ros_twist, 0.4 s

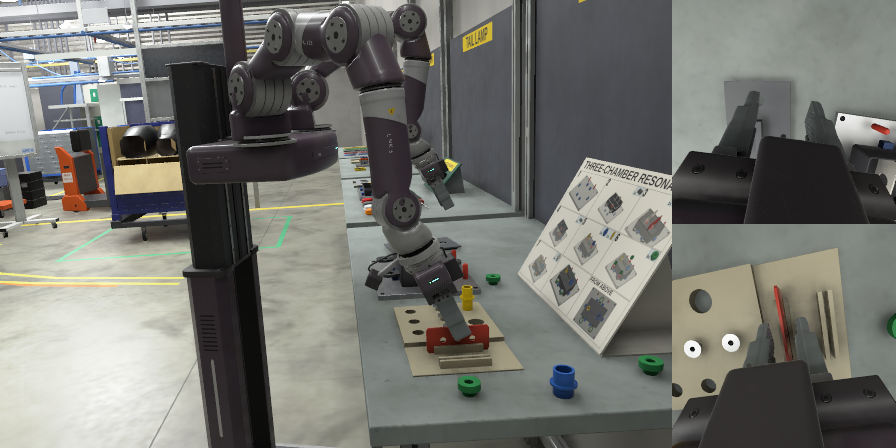R 438 -395 47, 40 10 -91, 21 -98 -1, 26. L 408 263 133, 41 8 -91, 20 -98 0, 50. Base. Camera 443 -1249 410, -22 95 -21, 98 21 -7

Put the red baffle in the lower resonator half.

right_twist: {linear: {x: 0.000, y: -0.001, z: 0.012}, angular: {x: 0.00, y: 0.00, z: 0.00}}
right_gripper: {position: 0.000}
left_twist: {linear: {x: 0.000, y: 0.000, z: 0.000}, angular: {x: 0.00, y: 0.00, z: 0.00}}
left_gripper: {position: 0.050}
cmd_vel: {linear: {x: 0.000, y: 0.000}, angular: {z: 0.000}}
